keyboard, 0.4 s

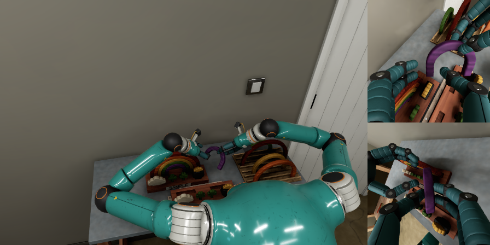R 160 831 831, -71 69 15, 64 53 56, 11, tips 0 -13 145, 12 15 147, -12 15 146. L 79 842 843, 53 69 49, 65 3 -76, 39, tips 0 29 146, 12 -27 147, -12 -27 147. Base. Camera 1016, 0 63 78, 100 1 0

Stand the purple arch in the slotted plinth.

R> a31 f15 s34 i13 q21 l7 x11 L> a68 r3 s35 k6 e1
